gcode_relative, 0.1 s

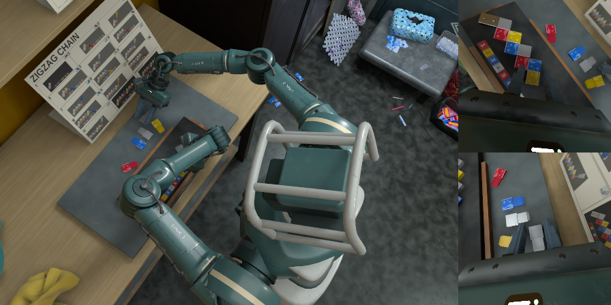R 604 -88 41, 2 71 -71, 100 -3 0, 32. L 421 -4 63, 50 49 -72, 70 -71 0, 35. Base. Camera 92 279 1229, 16 -34 -93, -83 -56 6

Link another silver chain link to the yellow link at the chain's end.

T1 G91 G1 X-0.4 Y0.2 Z-2.3 A0.0 B0.0 C0.0 S28.7
T2 G91 G1 X0.5 Y12.2 Z2.7 A-1.4 B1.8 C-3.6 S34.8
